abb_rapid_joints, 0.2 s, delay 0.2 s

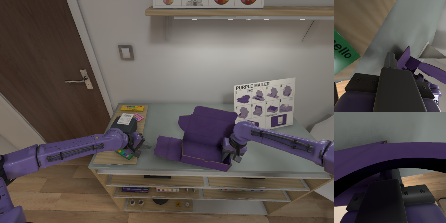R joints 104 31 51 82 -47 -68 54, 564 -170 842, -1 11 -99, 7 -99 -11, 13. L joints 67 74 90 115 -94 -34 96, 525 222 861, 50 -48 -72, 52 -50 70, 0. Torso joints 740. Base. Head 14 41. Camera 132 21 1466, 74 19 -65, 24 -97 0
T_ROB_R: MoveAbsJ [104.0,30.8,51.2,82.2,-47.2,-67.6,53.7], vmax, fine, tool0;
T_ROB_R: g_MoveTo 13.2;
T_ROB_L: MoveAbsJ [67.5,74.4,90.2,114.9,-94.4,-33.9,96.1], vmax, fine, tool0;
T_ROB_L: g_MoveTo 0.0;
Set_torso [740.5];
Set_base [0.0,0.0,0.0];
Set_head [14.1,40.5];

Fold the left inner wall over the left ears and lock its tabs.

T_ROB_R: MoveAbsJ [103.8,30.7,51.2,82.0,-47.1,-67.6,53.5], vmax, fine, tool0;
T_ROB_R: g_MoveTo 4.0;
T_ROB_L: MoveAbsJ [62.7,67.5,92.6,114.1,-107.3,-33.2,107.5], vmax, fine, tool0;
T_ROB_L: g_MoveTo 0.3;
Set_base [-0.1,0.0,0.0];
